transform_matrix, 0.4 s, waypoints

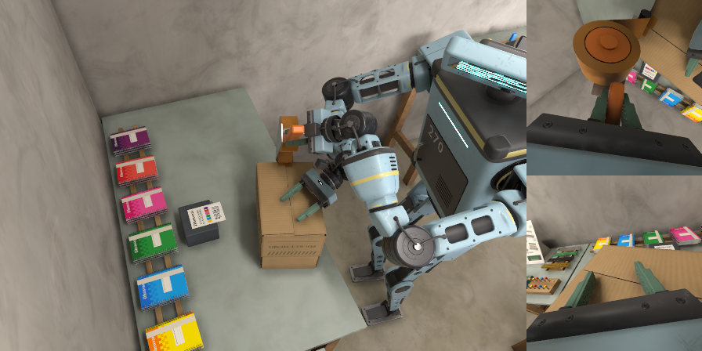R 549 54 237, 87 37 -34, 39 -92 0, 70. L 546 -66 410, 67 -45 -59, 10 84 -53, 22. Base. Camera 770 657 1211, -13 -60 -79, -99 17 3
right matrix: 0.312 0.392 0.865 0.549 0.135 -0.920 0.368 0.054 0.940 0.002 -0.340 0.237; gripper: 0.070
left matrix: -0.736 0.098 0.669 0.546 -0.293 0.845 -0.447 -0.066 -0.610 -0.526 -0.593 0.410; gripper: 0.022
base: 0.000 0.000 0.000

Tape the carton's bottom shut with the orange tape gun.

right matrix: 0.331 0.388 0.860 0.552 0.148 -0.922 0.359 0.054 0.932 0.009 -0.363 0.228
left matrix: -0.742 0.086 0.664 0.555 -0.317 0.828 -0.462 0.002 -0.590 -0.553 -0.588 0.399; gripper: 0.000
